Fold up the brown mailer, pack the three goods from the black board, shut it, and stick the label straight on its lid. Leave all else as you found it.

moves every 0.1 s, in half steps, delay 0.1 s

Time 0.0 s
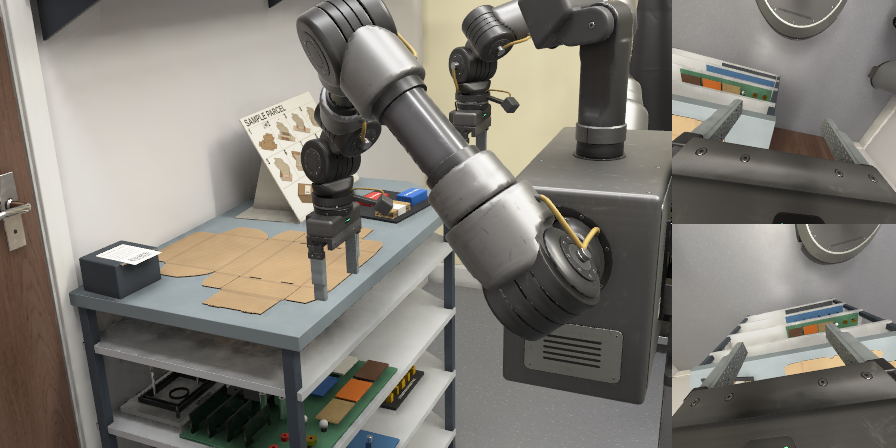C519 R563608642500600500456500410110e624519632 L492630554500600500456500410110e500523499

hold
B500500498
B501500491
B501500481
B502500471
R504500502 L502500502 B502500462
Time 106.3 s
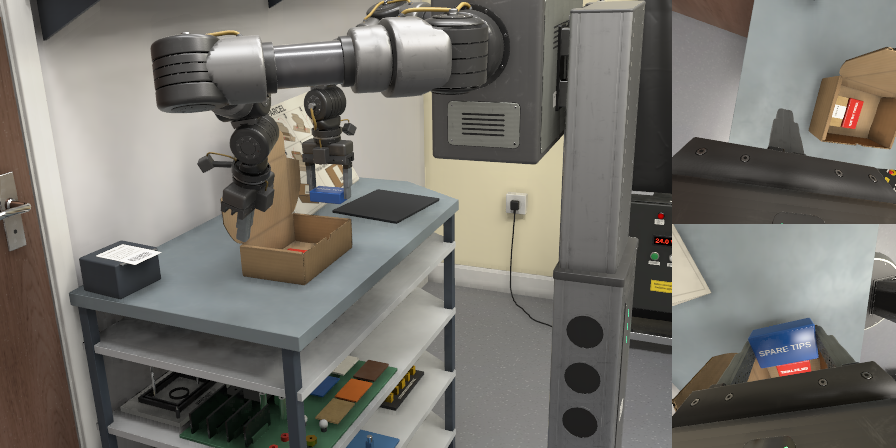C519 R486632687500600500590500457079e526539725 L447624600479594528542483589000e445536526

R461508429
R474506452
R491504481
R498500494
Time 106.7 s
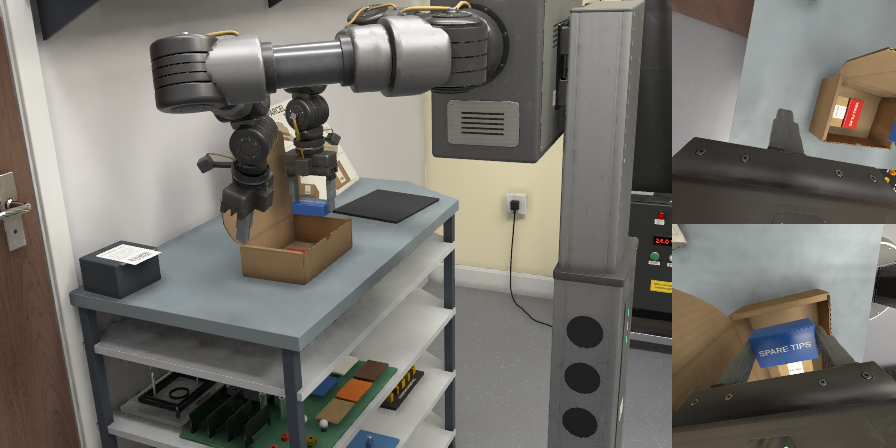C519 R478634672500600500590500457079e516541712 L447624600479594528542482589000e445536526

hold
R500498500
R500500498500502500500
hold
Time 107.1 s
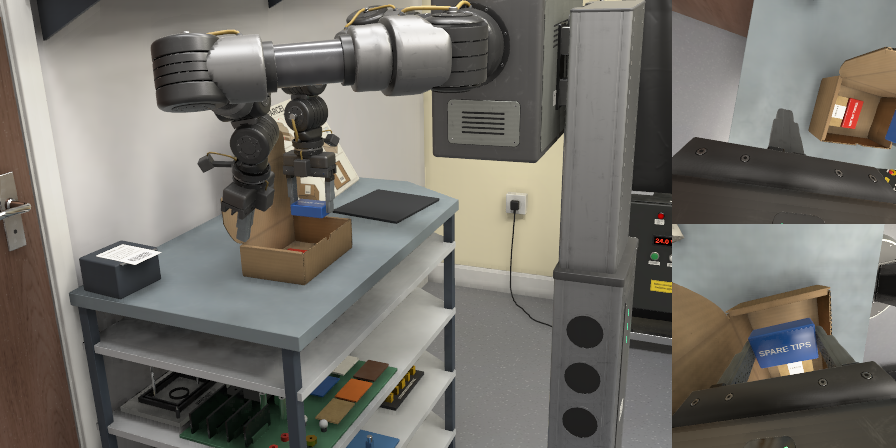C519 R477634671500600500590500457079e516541712 L447624600479594528543483589000e445536526

hold
hold
hold
R500522500
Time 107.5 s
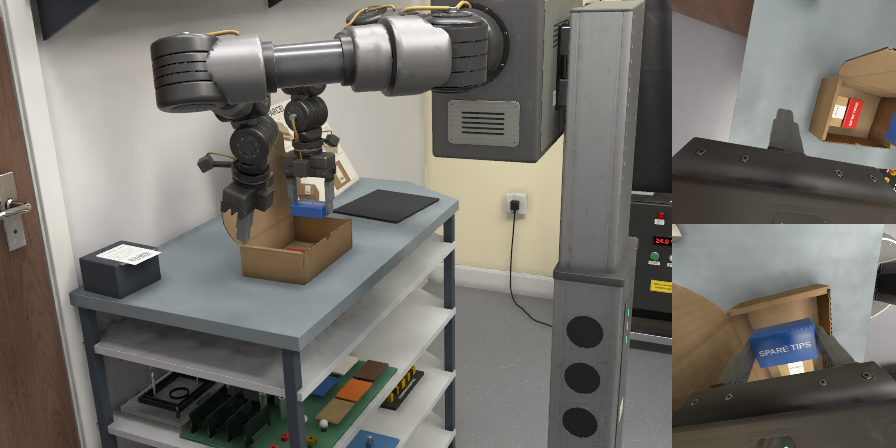C519 R477634671500600500590500456079e516541712 L447624600479594528542483589000e445536526

R500548500
R500576500
R500586502
R502578500
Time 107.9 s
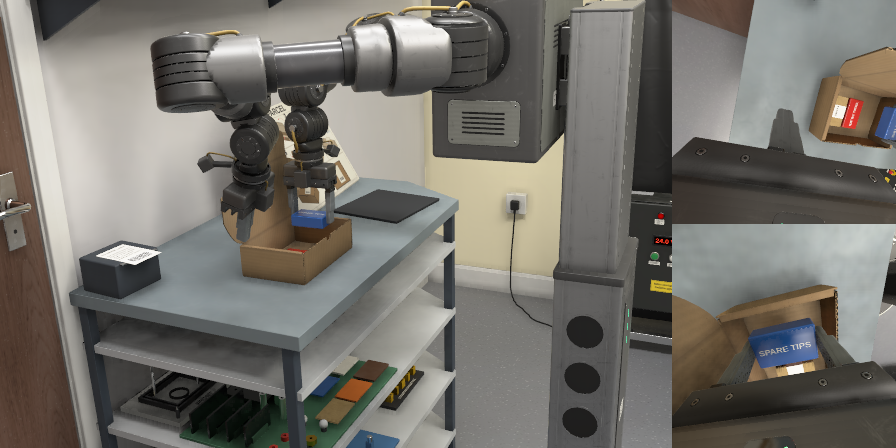C519 R477642671500600500590500456079e516547710 L447624600479594528542483589000e445536526

R500560500
R500538500
R500522500500500500512
R500510500
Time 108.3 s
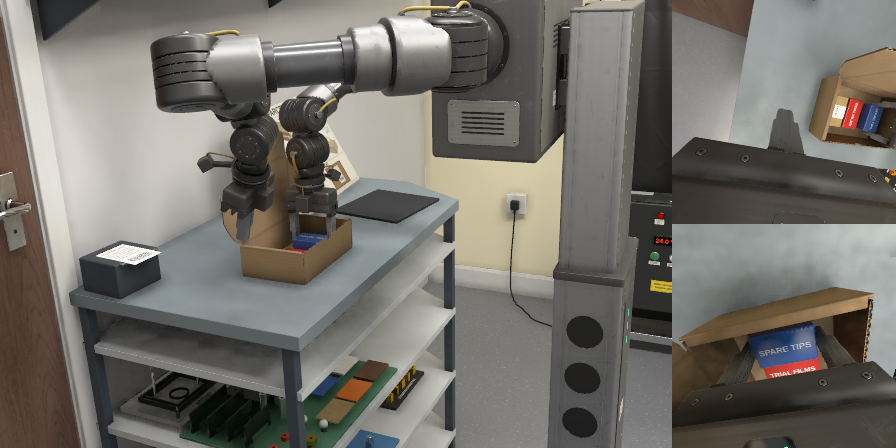C519 R477655671500600500590500456079e516556708 L447624600479594528542483589000e445536526

hold
hold
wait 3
R500484500e496482502 L500494504
R502462500 L501488508
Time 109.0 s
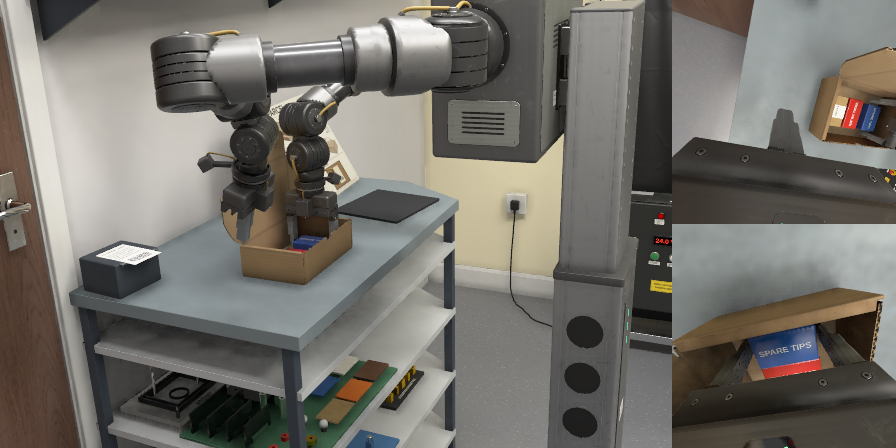C519 R477656671500600500590500456091e516557707 L447624600479594528543483589000e445536526

R500428500 L499478516
R504406504 L500470522
R511406519 L498458532
R523424540 L499448538
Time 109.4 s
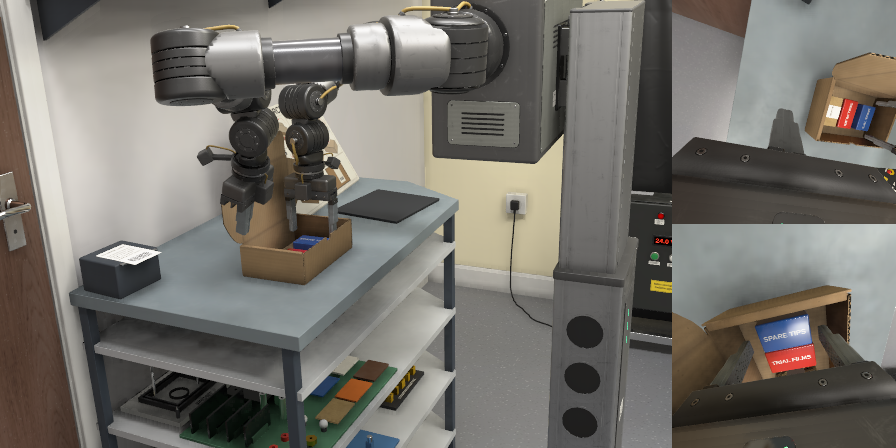C519 R477644671500600500590500456091e516548710 L447620603479594528542483589000e445534528

R537454569 L497444542
R549478593e556474578 L497442546e499452542
R556496606e570482579 L497442546e503448544
R558498608500498500496 L499442544e505452542
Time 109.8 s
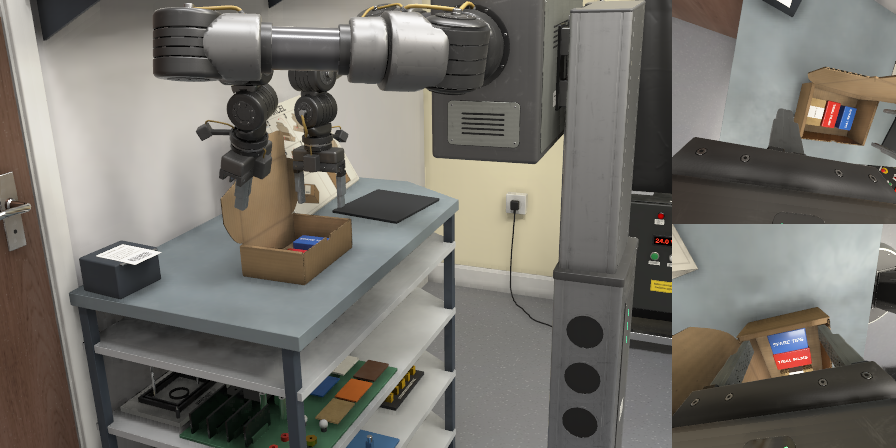C519 R484633683500600500590500456091e524540722 L446610611479594529543482589000e444526536

R553498600500492502500 L499446544
R546492587498484506480 L501450548
R533486562495468510500 L500454554
R519478535491452517480 L502460556
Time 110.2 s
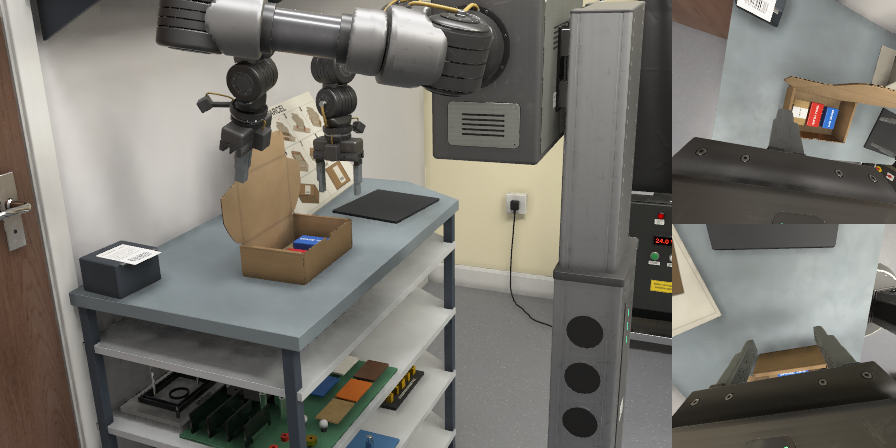C519 R494633703498600499592502461073e539538737 L446599620479594529542482589000e445517544

R507470518490438523500 L504464562
R503466508490432527478 L507468566
R500466504490430527500e567486533 L507472566
R498468502490430527481e560484528 L507472566
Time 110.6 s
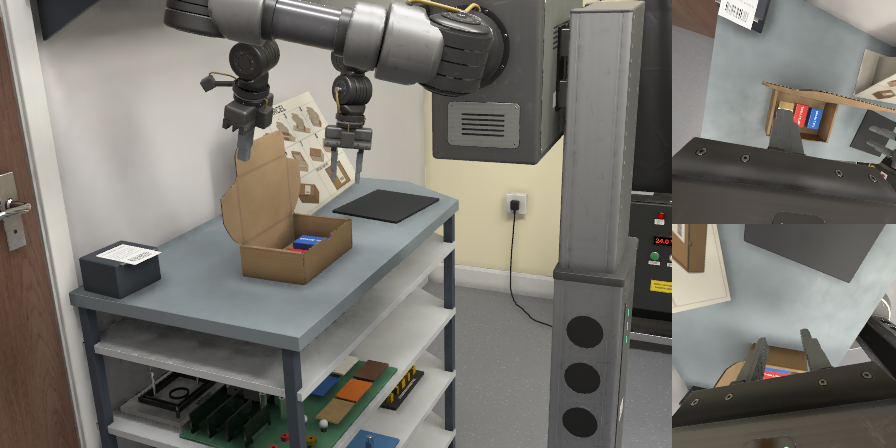C519 R497628708486599490599514498038e554536746 L447591632479594528542483589000e447512555

R488468503490430527500 L507474564
R474470502490430529489 L505478564
R448470502490430535500 L502486560
R426474501491432539497 L498492556
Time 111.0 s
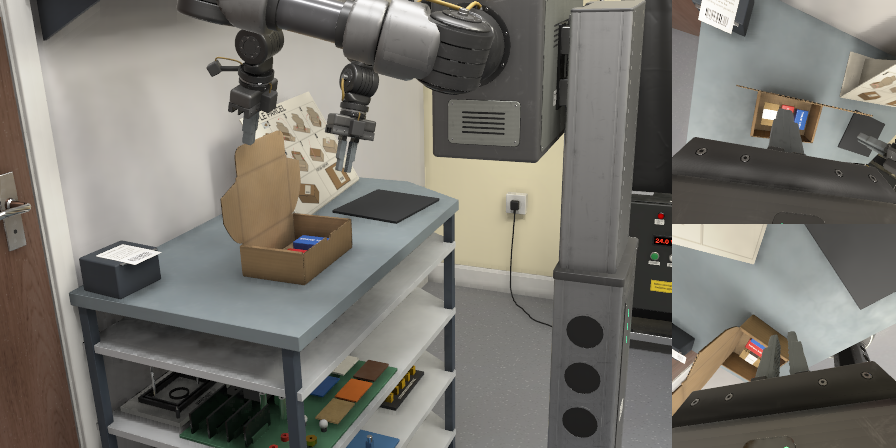C519 R495621708477594474585533541009e563533750 L448586645479594528542483589000e450509567

R414476500493438539500 L497500546
R414478498495444536495 L497506536
R434482499496456528500 L498508522
R460488499497472518500 L497504510
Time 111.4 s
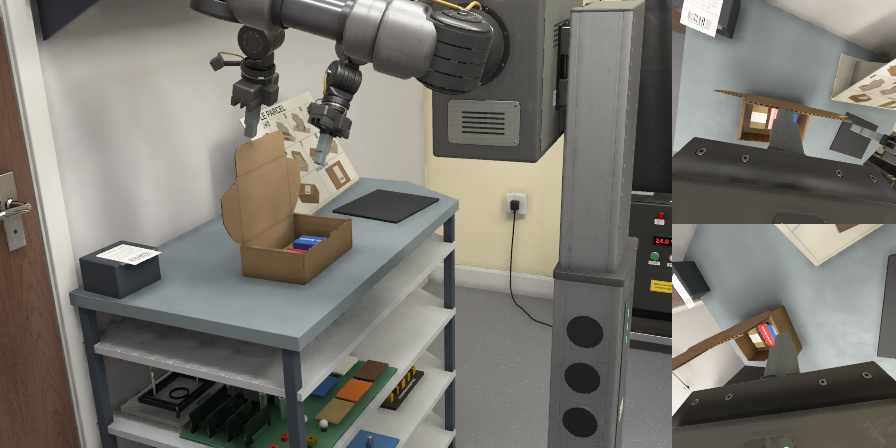C519 R479616709468585458549553569000e559535748 L448586654479594528542483589000e453509576

R482494499499486510500 L500500504
hold
L502500500
hold
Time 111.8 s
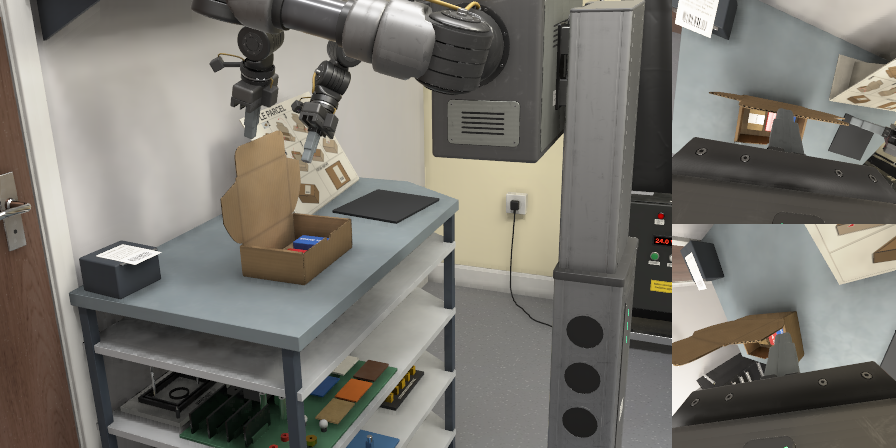C519 R474615709467582452535557574000e556535747 L448586656479594528542482589000e454510578

hold
hold
hold
L500508496
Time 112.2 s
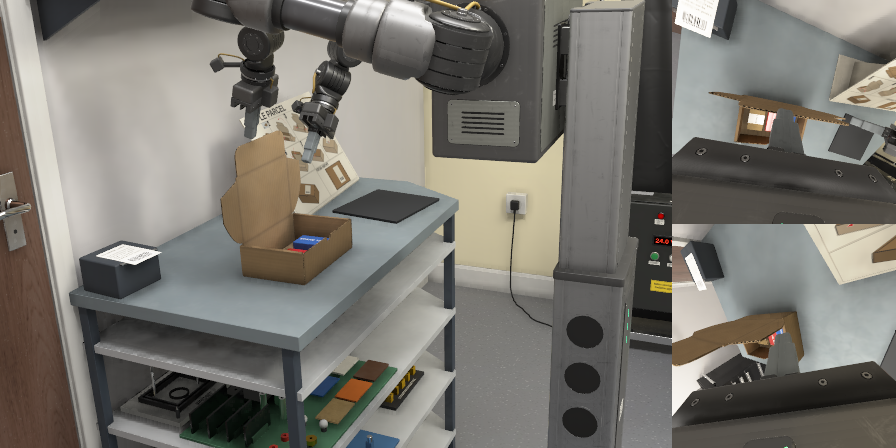C519 R474615709467582452535557574000e556535747 L448587656479594528542482589000e454510578

L500516494
L500520494
L502514496
L523510488
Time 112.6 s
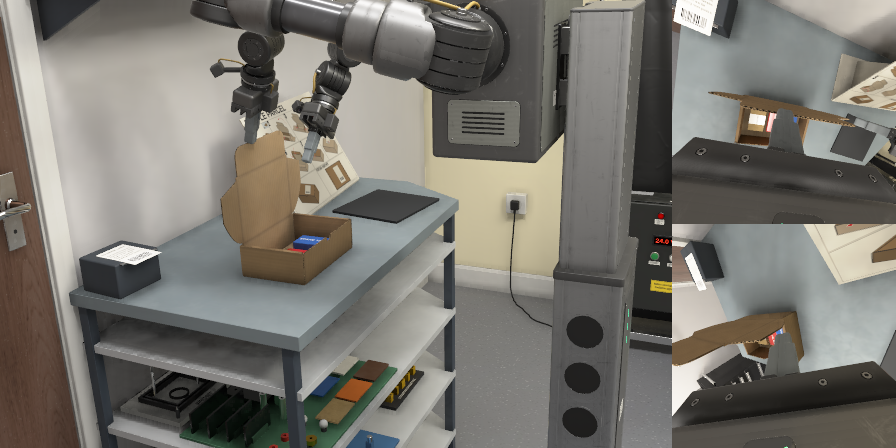C519 R474615709467582452535557574000e556535747 L448589655479594529542482589000e453512577

L543512479
L546518477
L533522484e500504500
L527528486
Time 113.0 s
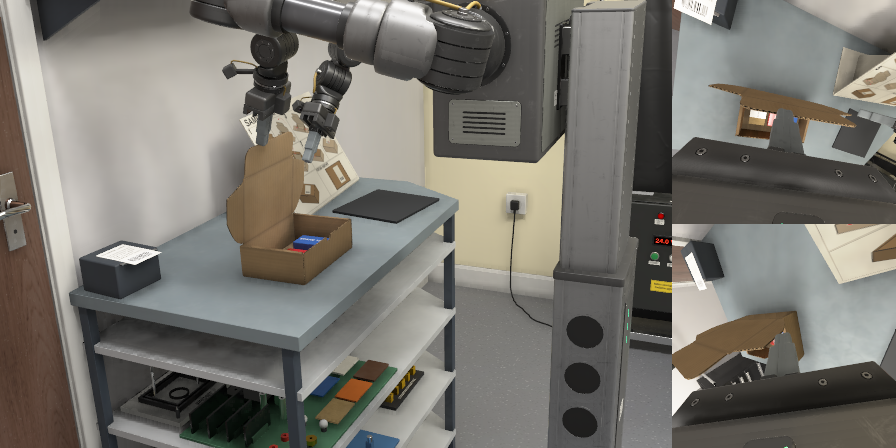C519 R474615709467582452535557574000e556535747 L455590652478593529543482589000e452512576

L527536486
L527546486
L521556488
L513558491
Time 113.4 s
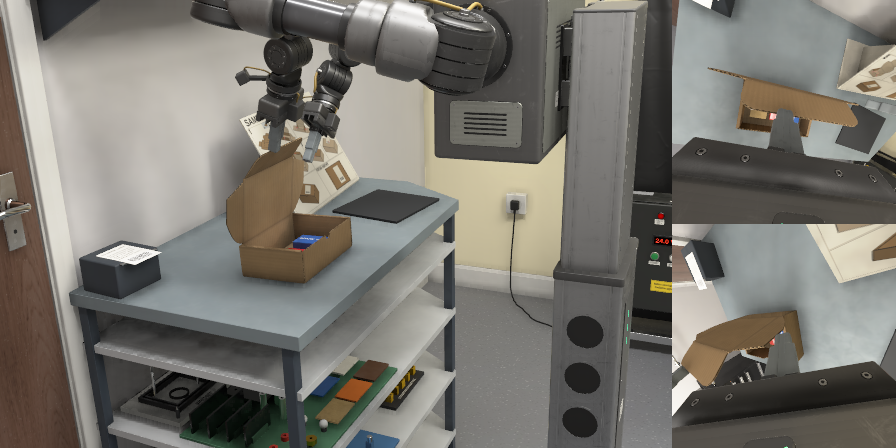C519 R474615709467582452535557574000e556536747 L461594649478593529543482589000e452513576

R496500500 L512554493
L506550496
L500552498
L494552502
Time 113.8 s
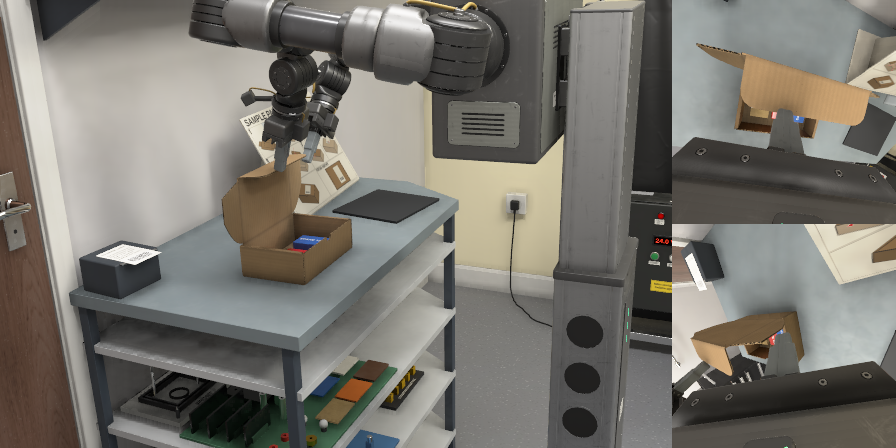C519 R474615709467582452535557574000e556536747 L463604648479593529542482589000e451519577

L490546505
L492532505
hold
hold
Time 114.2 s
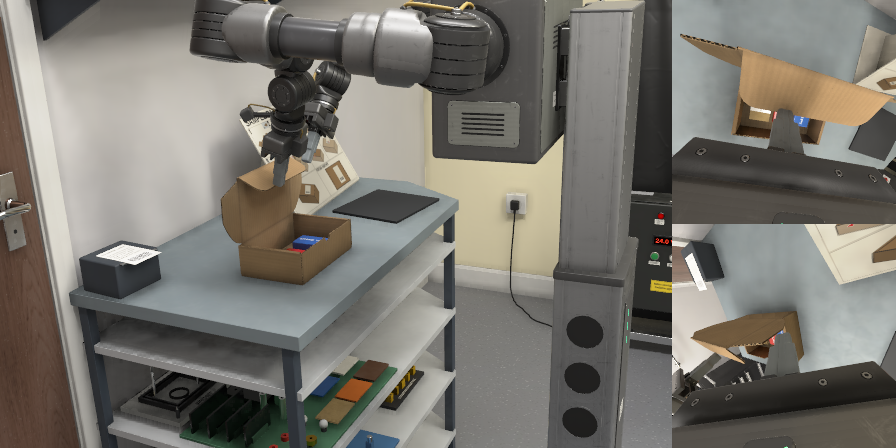C519 R474615709467582452535557574000e556536747 L461611648479594528543483589000e451526578

hold
hold
L502480500
L504456498
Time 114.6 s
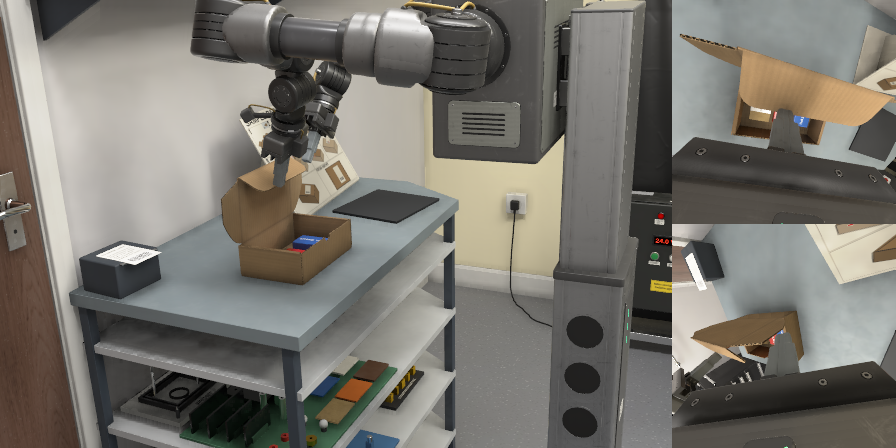C519 R474615709467582452535557574000e556536747 L462611648479594528543483589000e451526578

R500500498 L498434502e506446494
L490430503
L484440497
L481456485
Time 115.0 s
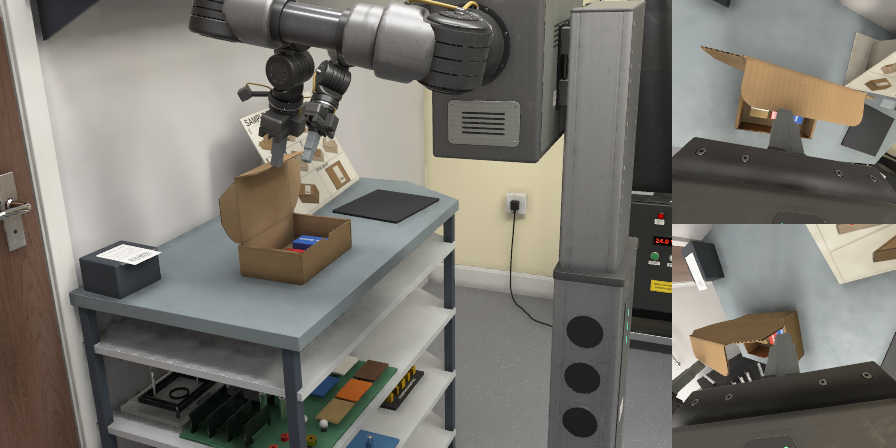C519 R474615709467582452535557574000e556535747 L461599649479594528542483589000e451517577

L469464462504502494500
R498500498 L456468441509504487500
L440480420515504479500
L435500408518504473500
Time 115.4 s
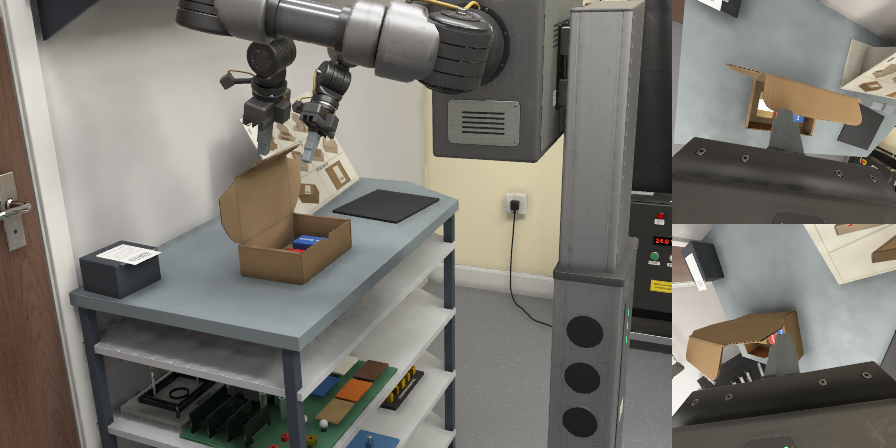C519 R474615709467581452535558574000e556536747 L454592641484593532543477587000e449514565

R500500496 L429518409522506470500
L428532417524506470500
L429548433524506472500e504566385
R500500500 L432562449522506474500e507564425
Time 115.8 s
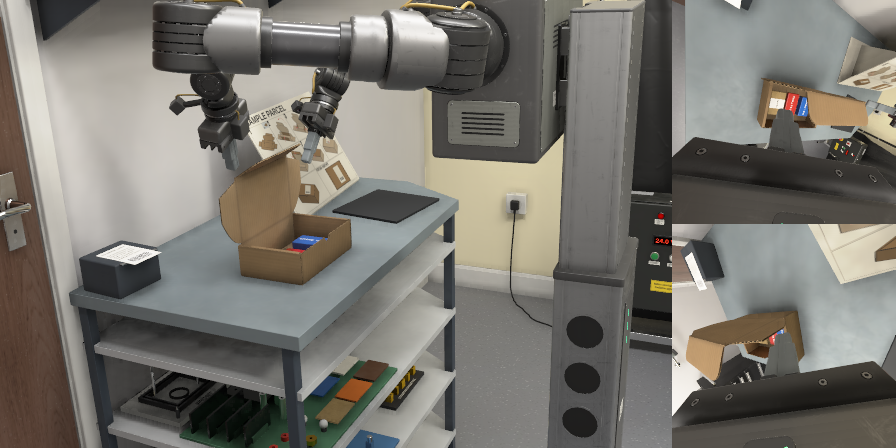C519 R473615708467582452535557574000e556536747 L440596624504589546539457581000e445524535

L446578470519506481500e503564462
L465582492513504487500
L486568507
L497546512502500498500
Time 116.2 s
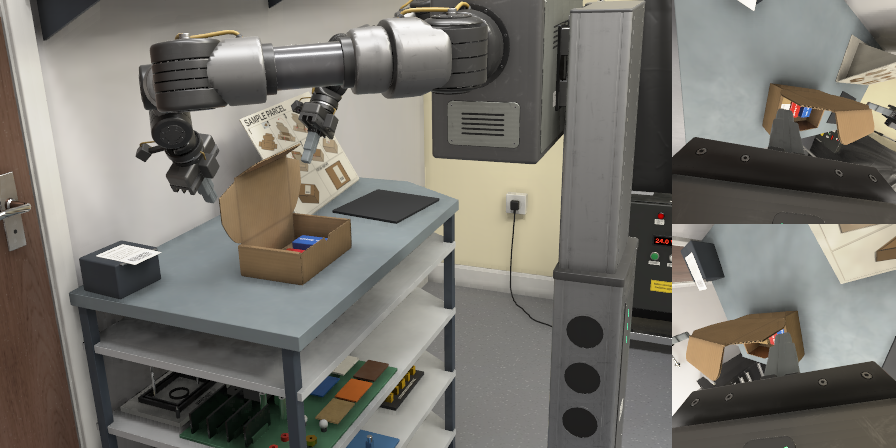C519 R473615708467582452535557574000e556536747 L431611619517582555536443574000e445536525

L503522510
hold
hold
hold
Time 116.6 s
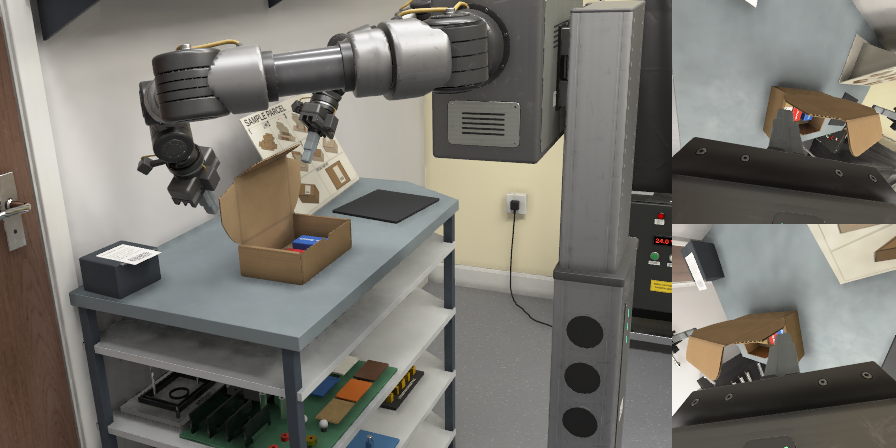C519 R474615708467582452535557574000e556536747 L431615620517582555536443574000e445541527

hold
hold
hold
hold
hold
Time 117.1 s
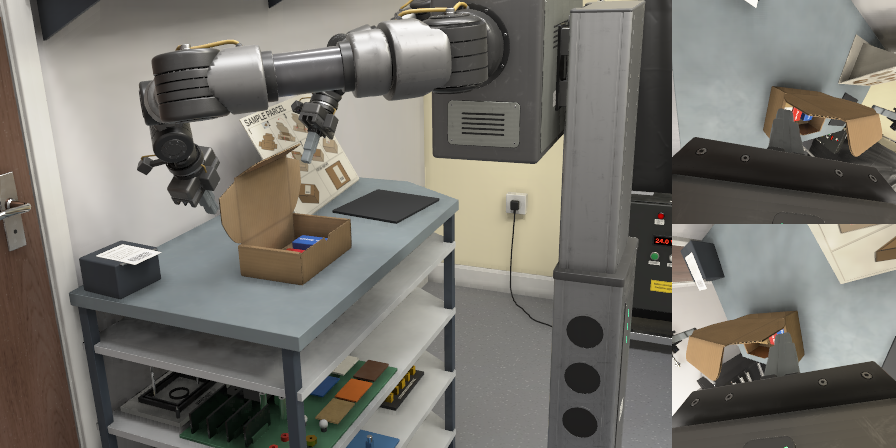C519 R473615708467582452535557574000e556536747 L431615620517582555536443574000e445540527

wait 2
R493500484500502500500 L505498520500502500500
R488500469 L511498537
R485500465500502500500e481498491 L513500541500502500500
R490500477e486494495 L510502525
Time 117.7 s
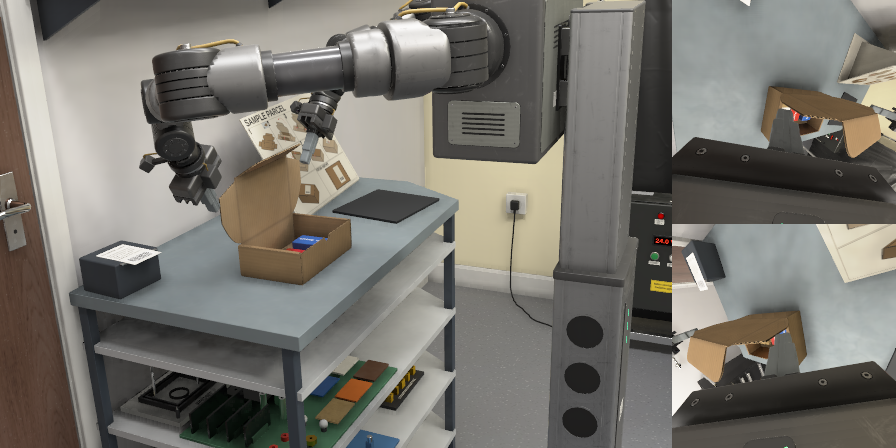C519 R472615705467582453536557574000e555536746 L432615623517582555536443573000e445541530

R507500483 L517500507
R523500480 L527502492
R528502476 L537502491
R528502472 L540504493
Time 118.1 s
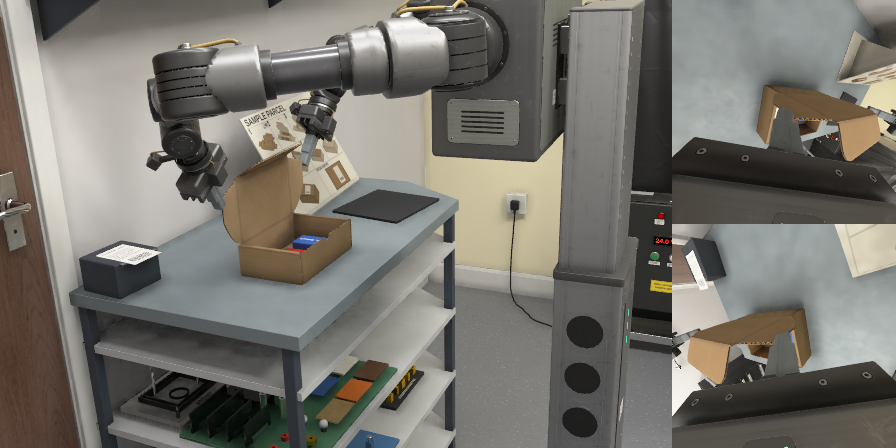C519 R473615702467582453537557574000e555535746 L434615626517582555536443574000e444541531

R528504466 L546506499
R529506458 L552506502
R528508446 L561508510
R524510440 L561512518
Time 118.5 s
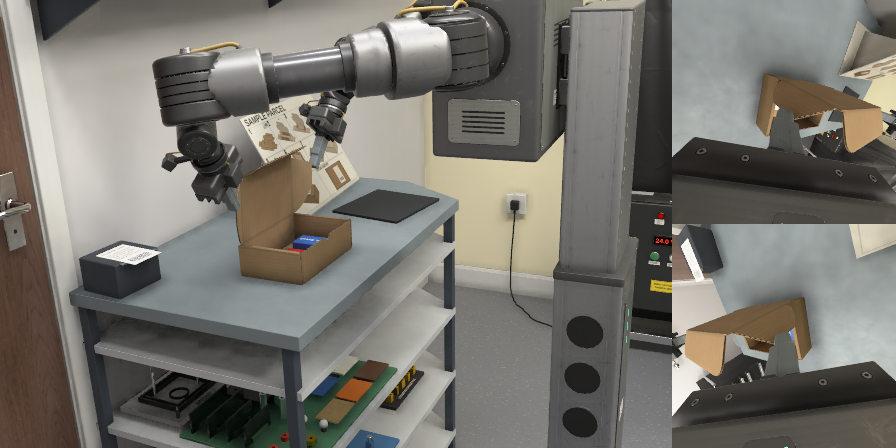C519 R479616696466582454537557574000e558536748 L443615624517582555536443574000e445542528

R516514441 L558516524
R508514445 L550516526
R503510464 L532510520
R501502488 L510504505
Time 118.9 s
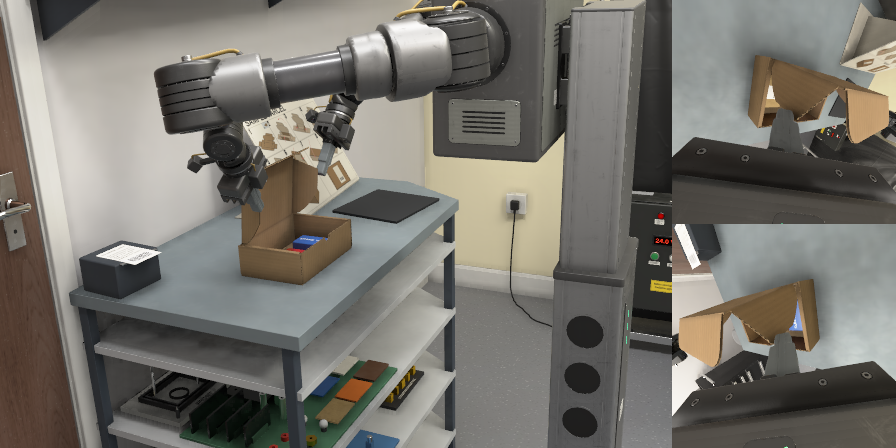C519 R483618685467582453536557574000e557539747 L454618628517582555536443574000e445545530

R502496522 L485496485
R503492544 L466492470
R506490558 L459490461
R504490556498502500500e525484510 L459490463e504480468
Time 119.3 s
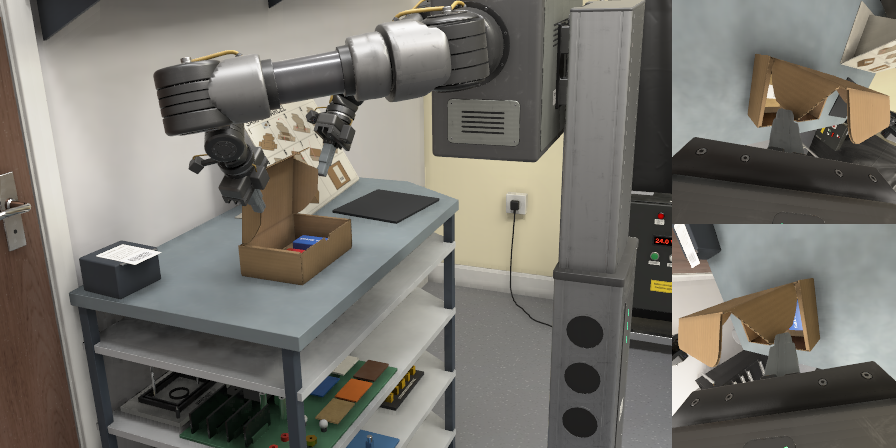C519 R483617689467582453536557574000e560538748 L451617625517582555536443574000e446544527

R483494547498506496500 L453494485500494496500
R455498537495510492500 L441498512497490492500
R435500521496510494500 L445500538497492492500
R436502507 L455502545
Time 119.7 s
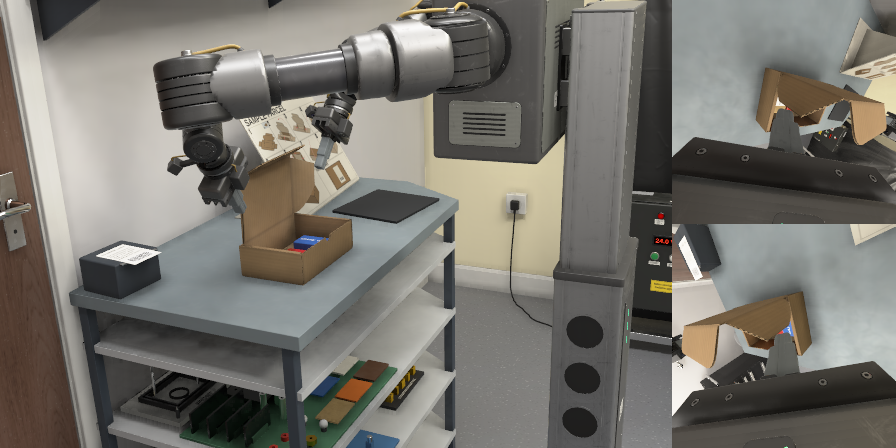C519 R480616697467582453540558571000e559537748 L443616623517582555532442575000e445542527

R460502499 L478500534500498500500
hold
R502498498502500500500 L502496500
hold
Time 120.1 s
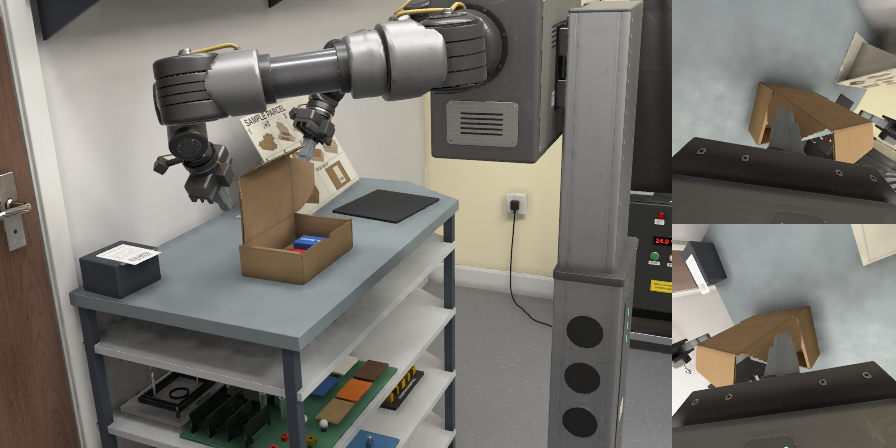C519 R471617698467581452542558569000e552537745 L437616629518582555530442576000e444542534

hold
hold
hold
hold
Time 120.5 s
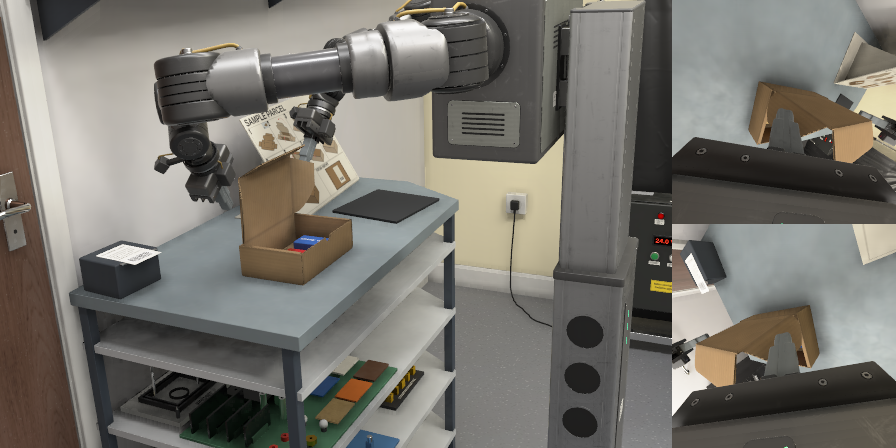C519 R471616698467582453542558570000e552537745 L437616629518582555530442576000e444542534

R502498500
R502498500
hold
hold
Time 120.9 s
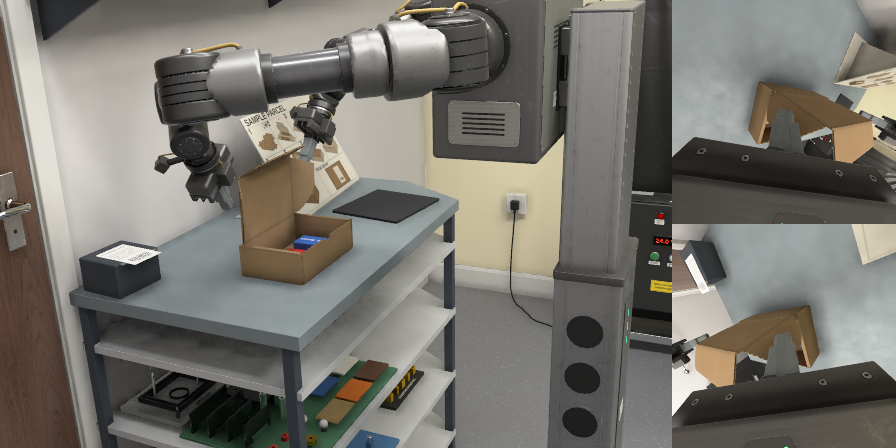C519 R472616698467582453542558570000e552537745 L437616629517582555530442576000e444542534

hold
hold
R501500484 L513500511
R500500470 L522500522
R495500464 L524500530
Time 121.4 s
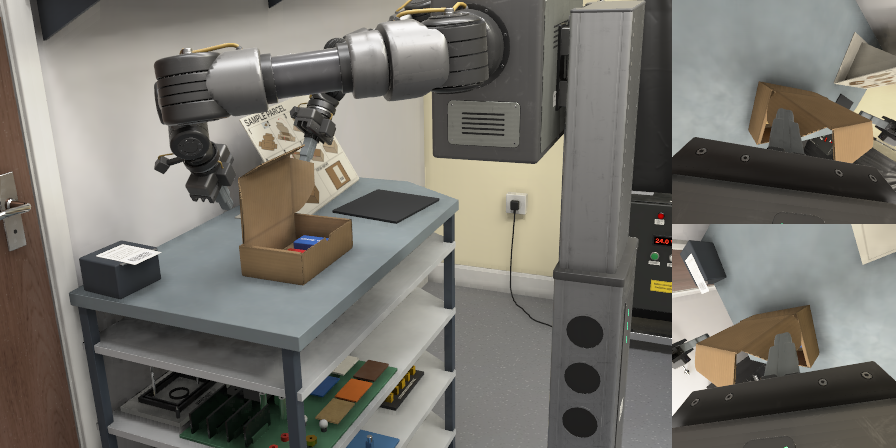C519 R472616697467582453543558570000e552537745 L437616630517582555530442576000e444543534

R490500471 L518500527
R490500473 L518500523
R492500471 L520500523
R496500474 L517500519
